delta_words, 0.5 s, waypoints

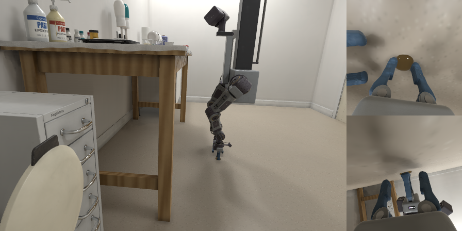R 384 737 1549, -10 57 -81, 99 0 -12, 60. L 374 749 1472, 0 100 0, -10 0 -100, 29. Base. Camera 765, 1 28 96, 100 -3 0

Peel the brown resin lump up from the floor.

R right 1 tipaway 0 L down 8 near 1 tipaway 0 close 3 B500500500
